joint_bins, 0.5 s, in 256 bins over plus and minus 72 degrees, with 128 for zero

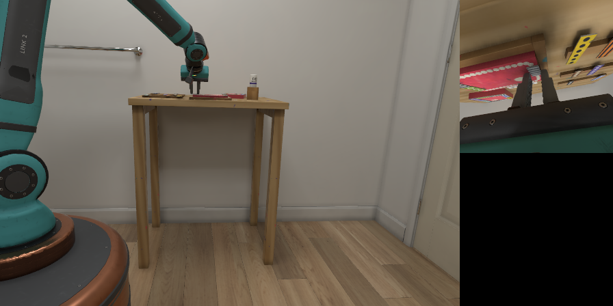R joints 23 7 111 49 39 -78, 778 -188 835, 64 25 -73, -36 93 0, 17. Camera -444 -681 869, 94 25 -23, 26 -96 3

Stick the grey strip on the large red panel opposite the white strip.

128 128 127 127 129 130 74
